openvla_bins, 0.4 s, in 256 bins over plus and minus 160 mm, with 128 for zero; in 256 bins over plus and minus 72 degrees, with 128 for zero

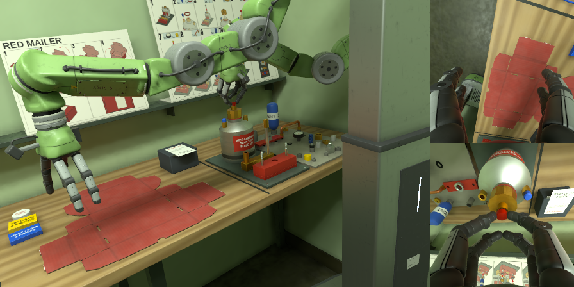R 59 -165 1194, -4 75 66, -86 32 -40, 14, tips 18 -15 147, 18 15 147, -18 7 143, -18 -7 143. L -310 107 688, 12 94 31, -73 -13 67, 126, tips 18 74 147, 18 -74 147, -18 -74 147, -18 74 147. Base. Camera 458, -12 -94 -31

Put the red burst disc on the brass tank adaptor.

128 131 129 128 128 128 0 128 128 128 128 128 128 128 128 128 128 128 128 128 128 128 128 128 128 255 128 128 128 128 128 128 128 128 128 128 128 128 128 128 128
